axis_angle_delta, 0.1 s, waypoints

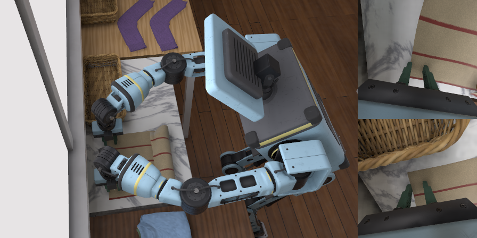R 678 -67 13, -1 0 -100, -100 -2 1, 29. L 675 135 15, -1 0 -100, -100 -2 1, 29. Base. Camera 590 803 1389, -12 -56 -82, -99 14 4

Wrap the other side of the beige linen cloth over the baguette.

right position: 0.0 0.0 -0.3; rotation: -0.15 -0.49 -0.86 0.4
left position: 0.0 0.0 -0.3
base: 0.0 0.0 0.0
